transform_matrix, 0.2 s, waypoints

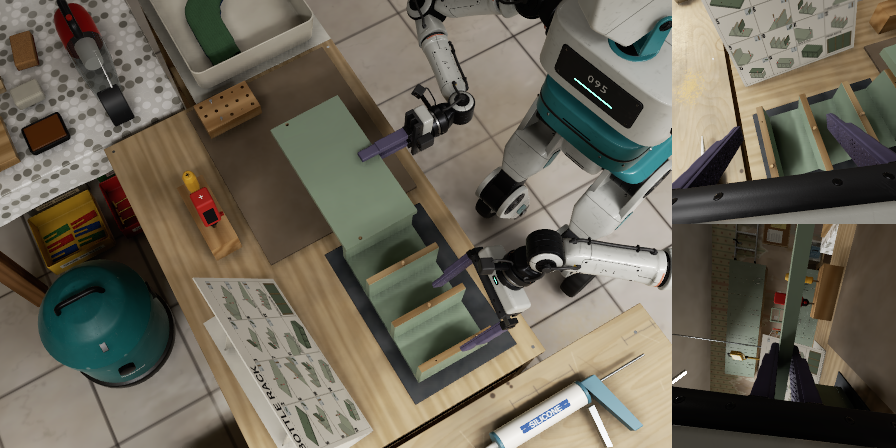R 539 -274 177, 98 -21 0, 0 -1 -100, 16. L 662 126 226, 53 -21 -82, -37 -93 0, 128. Base. Camera 1050 312 1628, -23 -32 -92, -75 66 -5
right matrix: -0.212 0.002 0.977 0.539 -0.977 -0.006 -0.212 -0.274 0.005 -1.000 0.003 0.177; gripper: 0.016
left matrix: 0.763 -0.367 0.532 0.662 -0.302 -0.930 -0.209 0.126 0.572 -0.001 -0.820 0.226; gripper: 0.128
base: 0.000 0.000 0.000

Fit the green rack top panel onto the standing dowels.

right matrix: -0.220 0.022 0.975 0.540 -0.975 -0.004 -0.220 -0.262 -0.001 -1.000 0.022 0.179; gripper: 0.000
left matrix: 0.762 -0.367 0.533 0.661 -0.302 -0.930 -0.209 0.126 0.573 -0.001 -0.820 0.227
